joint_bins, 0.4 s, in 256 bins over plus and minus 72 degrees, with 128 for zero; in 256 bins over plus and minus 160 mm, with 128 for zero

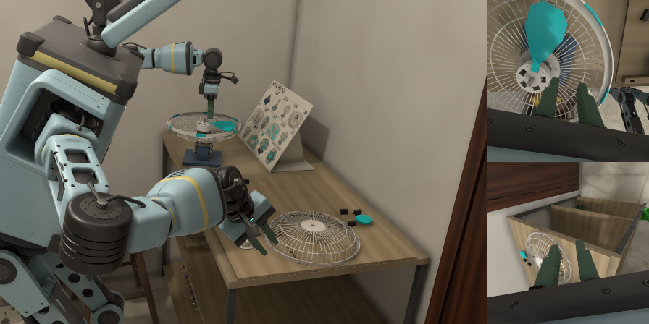R joints 83 75 -72 130 55 -56 127, 477 -291 173, 56 22 -80, -72 -33 -60, 23. L joints 66 86 -39 95 87 -94 1, 407 573 209, 0 0 -100, -11 -99 0, 26. Torso joints 437. Base. Camera 262 -1235 754, 14 92 -37, 99 -13 7

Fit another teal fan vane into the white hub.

128 128 128 128 128 128 128 54 137 125 117 157 128 127 169 61 128 128 128 128
